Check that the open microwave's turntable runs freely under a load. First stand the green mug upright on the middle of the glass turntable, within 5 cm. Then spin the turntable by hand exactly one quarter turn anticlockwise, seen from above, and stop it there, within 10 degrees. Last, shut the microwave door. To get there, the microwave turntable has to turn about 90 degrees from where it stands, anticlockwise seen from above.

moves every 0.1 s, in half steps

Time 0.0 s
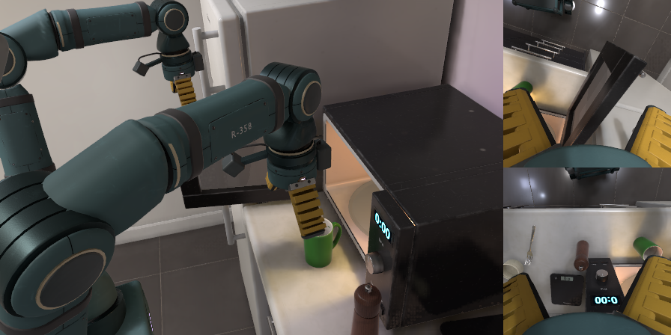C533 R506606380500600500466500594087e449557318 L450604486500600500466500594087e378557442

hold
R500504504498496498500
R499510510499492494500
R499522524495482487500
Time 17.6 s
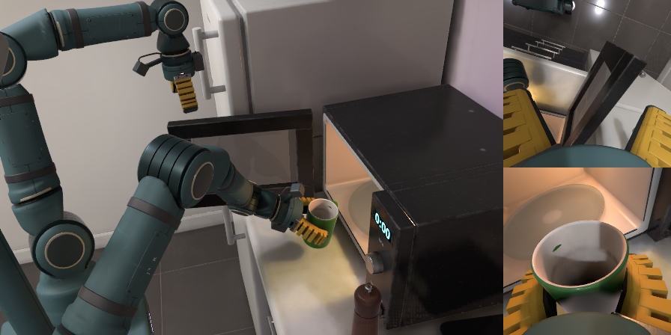C533 R525671447590543499494510401063e461590391 L450604486500600500466500594087e378557442

R501482506490498463500
R501484506490498463500
R502484504488498462500
R502486504490498467500
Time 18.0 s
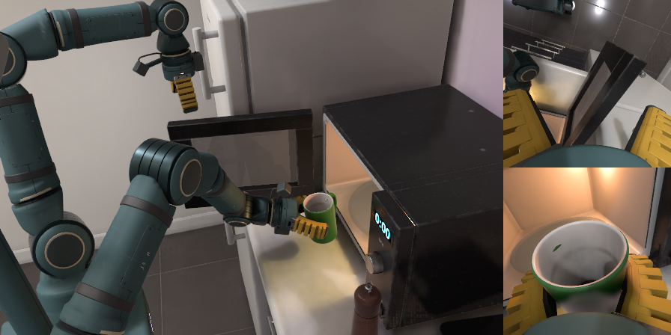C533 R525667448599516498498503400063e455595398 L450604486500600500466500594087e378557442

R502488504493498475500
R502492502496498483500
R500496500497500492500
hold
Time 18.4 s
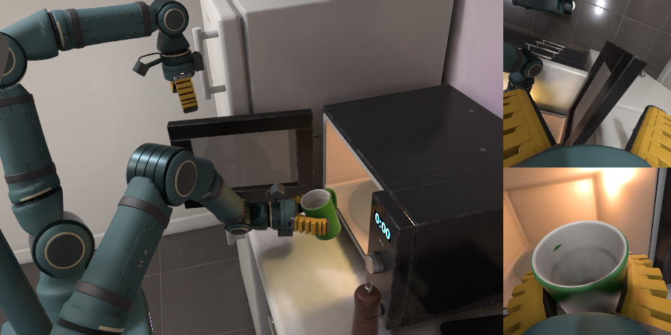C533 R525665448600503499499500400063e452599402 L450604486500600500466500594087e378557442

R500500500500500500500
hold
R502500500
R512500503500498502500
R527500507499496506500
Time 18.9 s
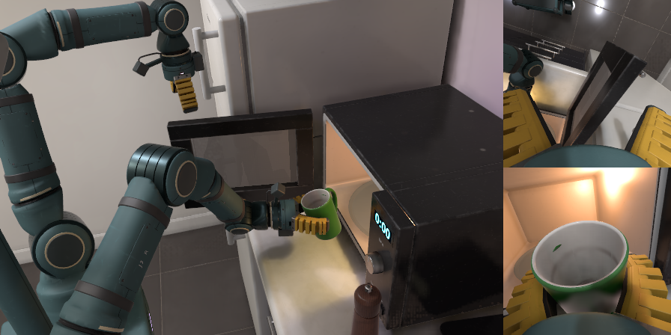C533 R526665449600503500500500400063e453599402 L450604486500600500466500594087e378557442

R553500514499494510500
R572500522500490514500
R582502525498488516500
R585504528498486514500
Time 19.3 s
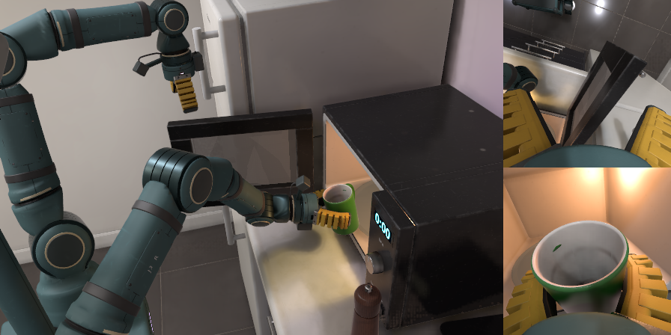C533 R540666453599512505505499400063e461601399 L450604486500600500466500594087e378557442

R585506530499486512500
R587508530499486512500
R587506530499486512500
R587508530499484510500
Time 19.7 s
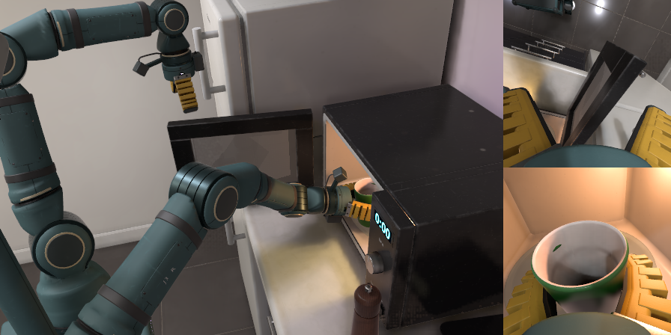C533 R559667460597521514515498401063e470609397 L450604486500600500466500594087e378557442

R583506529499486510500
R577508529497488512500
R568510526497488512500
R554512520499490510500
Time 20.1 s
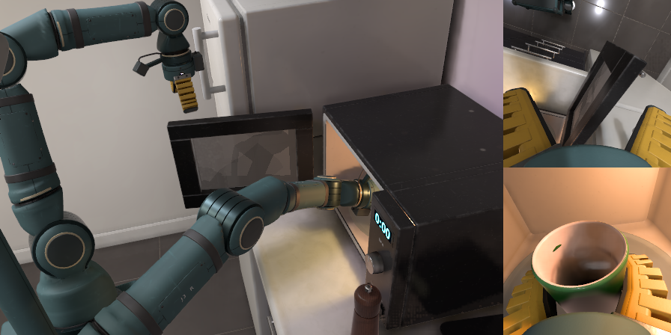C533 R576669466593529522524498403063e480623395 L450604486500600500466500594087e378557442

R537512514499494506500
R521516508500496504500
R509518505
R502522502498498502519
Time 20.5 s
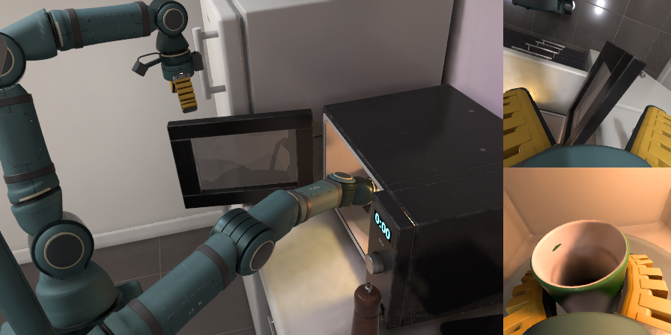C533 R581670468591532525527499404063e483633394 L450604486500600500466500594087e378557442

R500520500
hold
hold
hold
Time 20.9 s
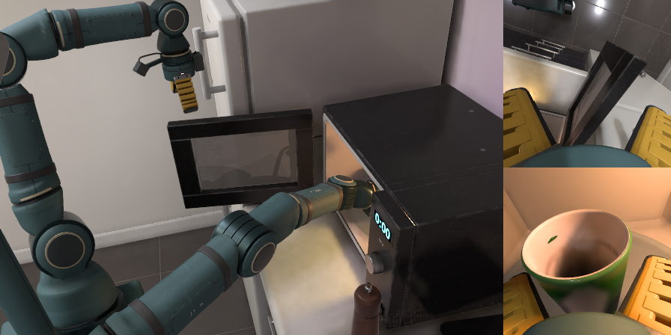C533 R581673468591533525527498404087e483634394 L450604486500600500466500594087e378557442

hold
hold
hold
hold
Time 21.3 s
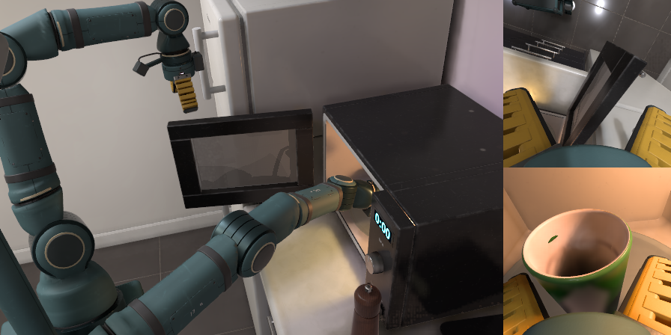C533 R581673468591533525527498404087e483634394 L450604486500600500466500594087e378557442

hold
R488500499
R472500495
R451496491502502498500e478426502
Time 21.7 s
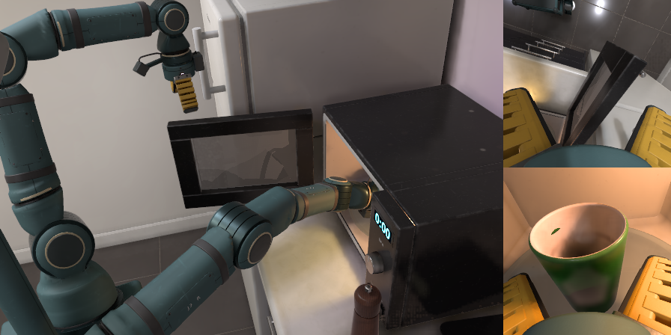C533 R577673467591532525527498404087e482629394 L450604486500600500466500594087e378557442

R433494487504502498460e472416503
R426494498506502503460e470428503
R428496516507500509460e471450505
R433500541508500519500
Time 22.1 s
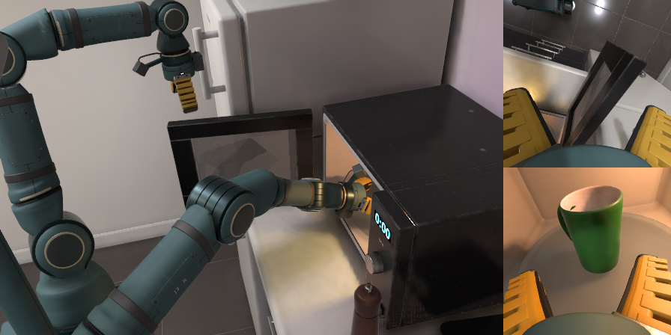C533 R562672468590534526527504404069e476614395 L450604486500600500466500594087e378557442

R443502556509502527460
R459506562511502531460
R478516556509502531465
R499524548507500529500
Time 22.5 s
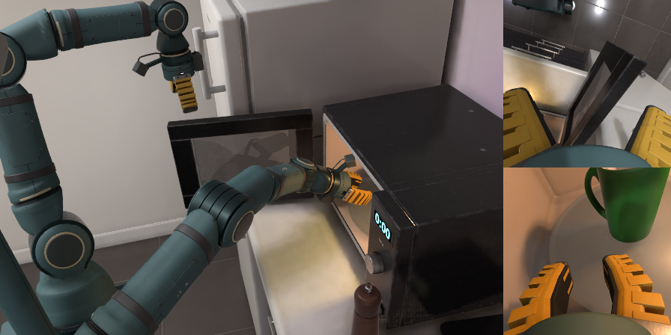C533 R554674480581552528523516404023e475618397 L450604486500600500466500594087e378557442

R512532540505500527500
R515534524504500521500
R511530511501500512500
R506518505
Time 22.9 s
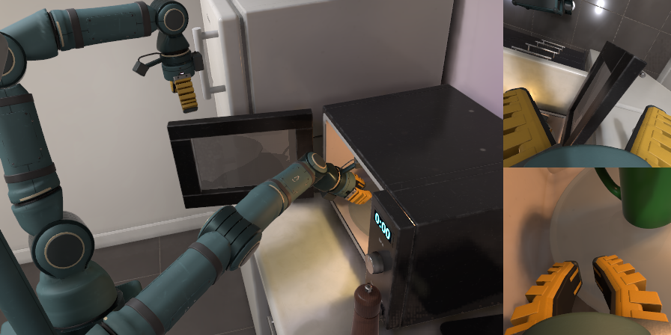C533 R556679485574561529520520404015e477635400 L450604486500600500466500594087e378557442

R502518500500500502500
R500516496
R497516488
R493514475500502500500
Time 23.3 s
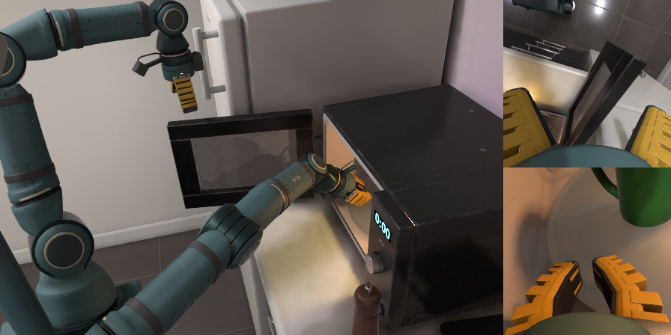C533 R556680483574561528520520404014e477634399 L450604486500600500466500594087e378557442

R490514465500504500500
R489514455500504502500
R490514445500506502500
R495516439500506502500
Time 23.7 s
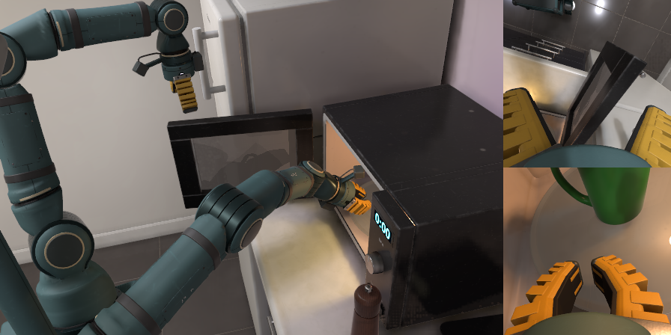C533 R555679473575561526517520403013e479619394 L450604486500600500466500594087e378557442

R499516439500506502500
R505516440502508502500e509462471
R509516439502508504500
R515516439500508504500
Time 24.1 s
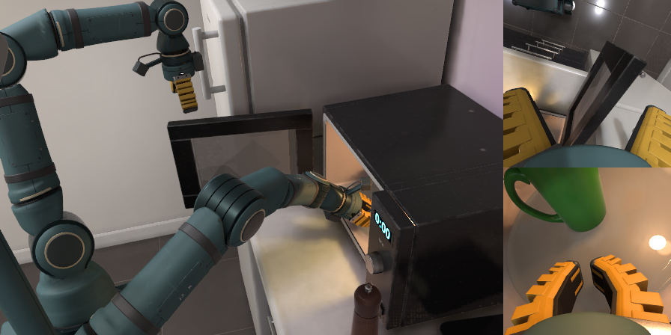C533 R557679461576561523513521403012e481609388 L450604486500600500466500594087e378557442

R518516444500508504500
R526516447
R532514445500508504500
R540514448500508502500
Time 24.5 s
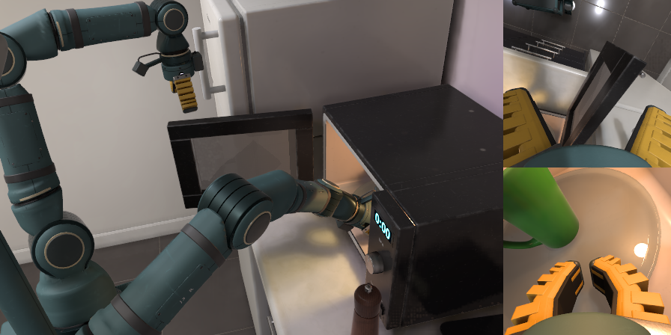C533 R564679452577561520509521403011e483607384 L450604486500600500466500594087e378557442

R541516454498508502500
R541516460498508502500
R536516466
R527514475500504504500
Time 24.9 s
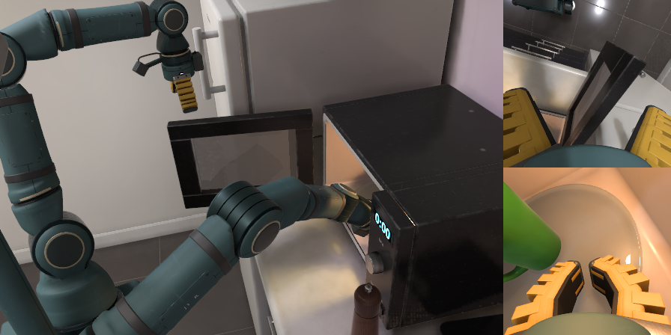C533 R572680446577561518506521402010e487609381 L450604486500600500466500594087e378557442

R518514480
R510514485
hold
R501514488
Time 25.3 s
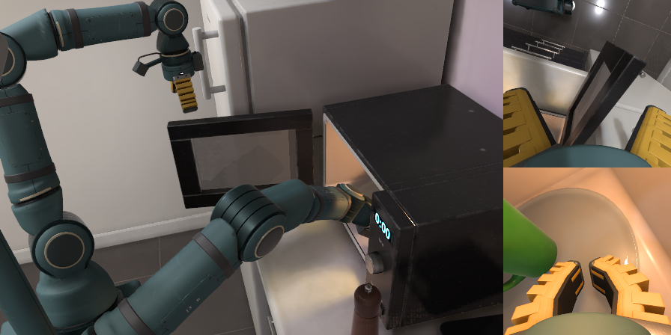C533 R574680445577561517505521402010e488610380 L450604486500600500466500594087e378557442

hold
L502500500500500500460
R499510488 L502500500498504496460
R497504488 L502502500497508492460
R489494489 L502502504496516485500
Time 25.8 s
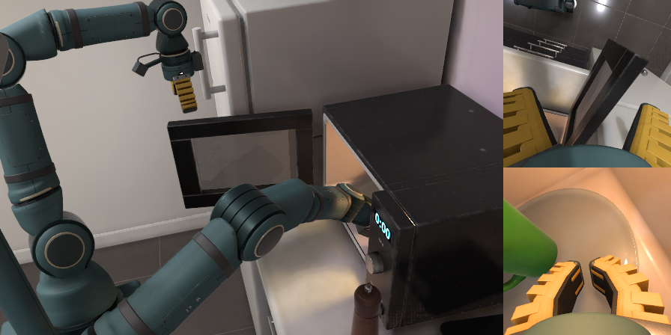C533 R573679445577561517505521402011e488609380 L450605486503600499469502595074e377557441

R477486491498502500500 L501502508492522479460
R458474495 L494506517487528472464
R440466499498500498500 L489510531483532468500
R419468503495500493500 L481516546482532466500
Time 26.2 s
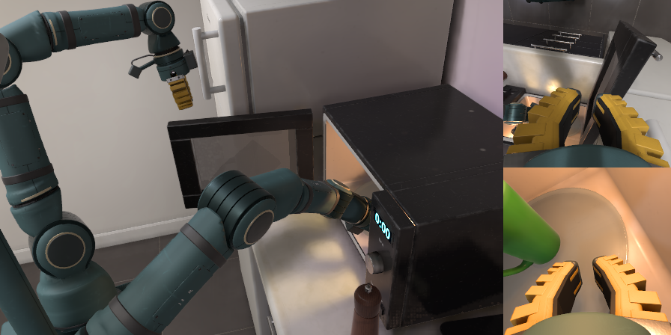C533 R565674444578561516505520402015e483600379 L449606490521597488490515598016e375557441

R409474506491500491500 L474524557482528466500
R401478505489498487500e444448512 L468534571483520468500
R397478505488498485500 L467542579483512474500
R395480504486498482500 L476554576484498482500
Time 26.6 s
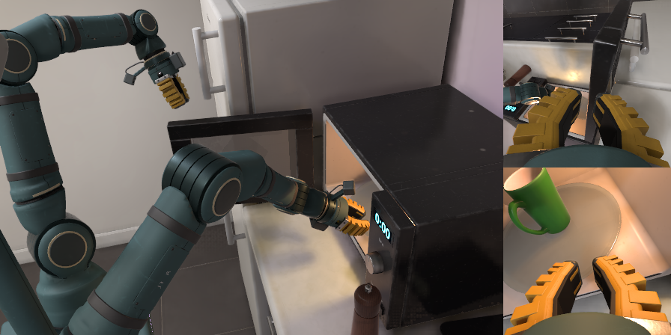C533 R544669445583555513508513401015e471589382 L443612504539587471509527596016e380559447

R395480506486498480500 L486566571485488488500
R405482506488498483500 L500566554489480495500
R417482505488498485500 L512562536492476501500
R441488502491498489500 L516546516496478504500
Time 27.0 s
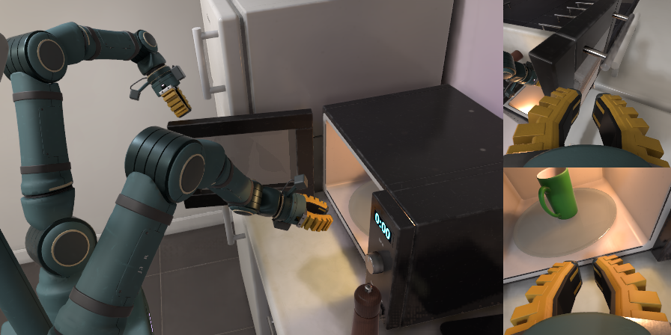C533 R524665446589545511511503401015e459583386 L442626516547582469499536593016e388562456

R466494500495500493500 L513528506498486504500
R484496500 L508512501500492502500
hold
R500500500
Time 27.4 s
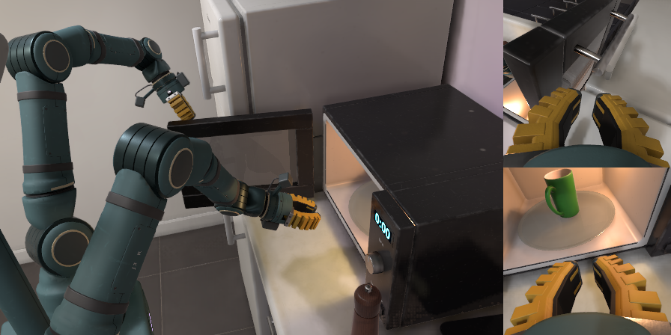C533 R519664446590542510511500401015e455582387 L444630517548583471491537593016e389563457

hold
R500500498500500500540
R497498488500500496540
R495494471501500488540
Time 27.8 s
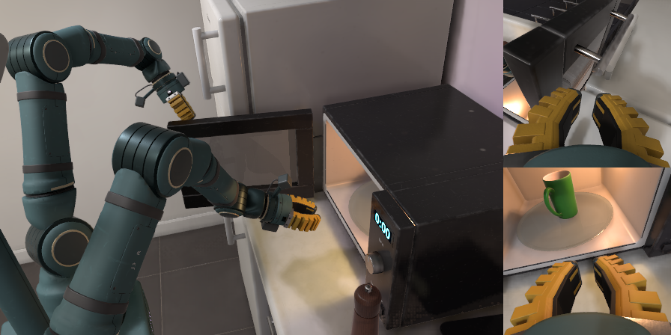C533 R519664444591540510511500401024e455582386 L444630517548583472491537593016e389563457

R490486449502500480540
R486480426503502472540
R483478418504502468530
R483478420502502468500
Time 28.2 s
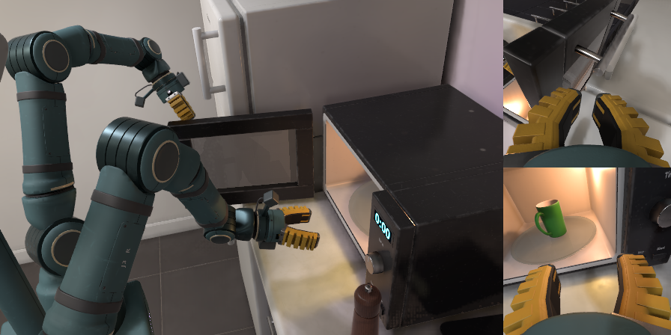C533 R516660429597521510510500401066e451578384 L444630517548583472491537593016e389563457

R487484438501502474500
R492490459502502484500
R498496480501502492500
hold
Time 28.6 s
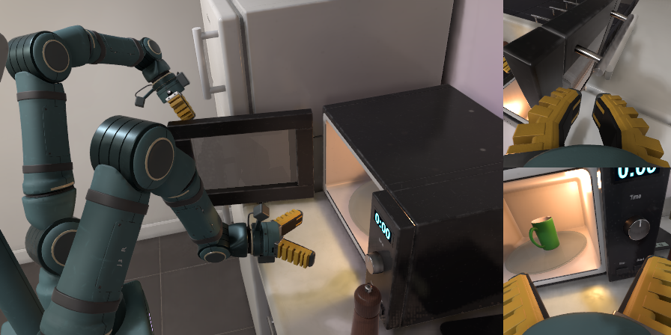C533 R514658421599510509509500400087e450576384 L444630517548583472491537593016e389563457

hold
hold
R499496492500502502500 L501500494
R496488479499502506500 L500500486
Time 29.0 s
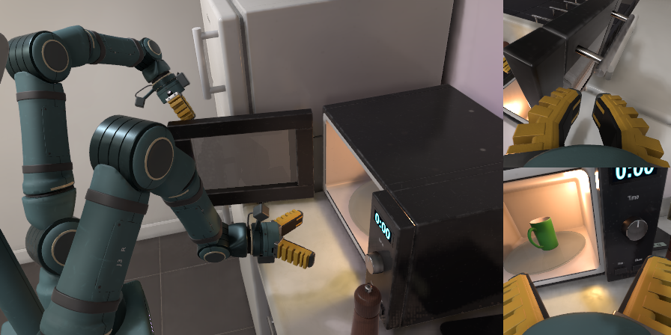C533 R514657420599512508508500400087e450576383 L444630516548583471491537593016e389563457

R494478463499504510500 L501500470500500502500
R494472445498506514500 L501498456500498502500
R498462427500508518500 L503500440498494504500
R502456414500510520500 L504498428497492506500
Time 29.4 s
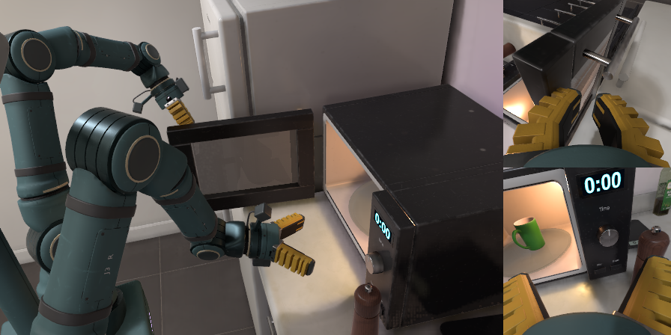C533 R513650407597523504504500400087e449567370 L444630506547584472488538592016e384560451

R506456408500510522500 L507498418497492506500
R514456407500510522500 L512500413497490506500
R522458410502510522500 L519500403497488506500
R528462415502510520500 L525498398496486504500
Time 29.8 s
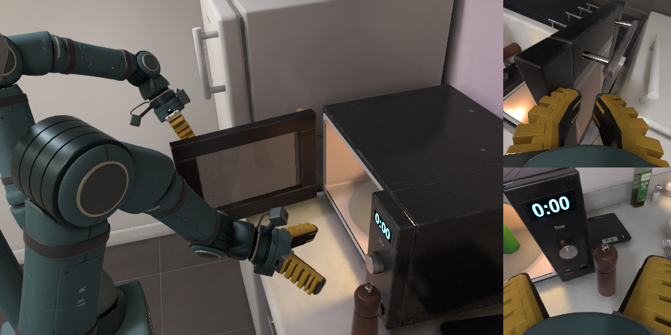C533 R517641387592538497497501400087e448557345 L448630486546585474479539590016e373558442

R530466425500510518500 L534500395494486501500
R527472439500508516500 L542500396494486499500
R521480460501504510500 L549500399494486497500
R515488475499502506500 L557500404492486495500
